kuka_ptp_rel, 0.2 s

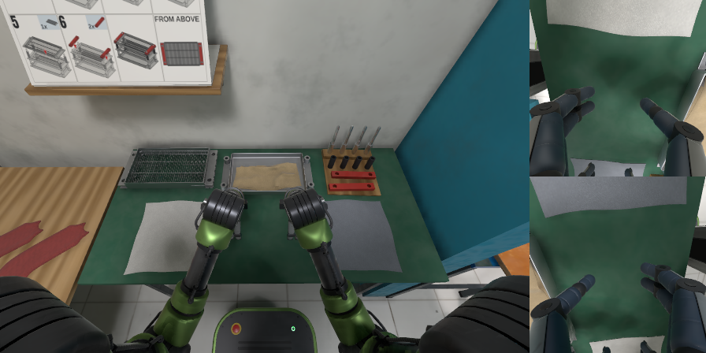R joints -27 -7 132 -17 -89 -158, 410 -87 882, -2 0 -100, -100 0 2, 63, tips 0 -41 146, 12 39 146, -12 40 147. L joints -27 -7 132 -17 -89 -158, 410 89 884, -1 0 -100, 100 0 -1, 63, tips 0 40 146, 12 -40 147, -12 -40 146. Torso joints 578. Base. Head 0 55. Camera 104 0 1573, 57 0 -82, 0 -100 0

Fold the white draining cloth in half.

R: PTP_REL {A1 -0.48, A2 0.23, A3 -0.19, A4 -0.39, A5 -0.21, A6 0.26}
R: GRIP(63.5)
L: PTP_REL {A1 0.50, A2 -0.21, A3 0.14, A4 0.41, A5 0.22, A6 -0.28}
L: GRIP(63.1)
SET_base({forward 0.2, left 12.1, turn_left -0.01})
